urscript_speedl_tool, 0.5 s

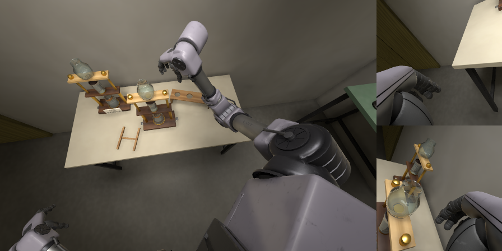R -76 466 444, 1 100 0, -80 1 59, 78, tips 15 0 124, 25 93 126, 5 93 126, -15 93 122, -37 91 108. L -600 737 -144, 0 100 0, 81 0 -59, 96, tips 15 12 123, 26 -105 124, 5 -106 125, -16 -106 122, -40 -102 103. Base. Camera 932, 0 92 39, 100 0 0

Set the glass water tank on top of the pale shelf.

halt
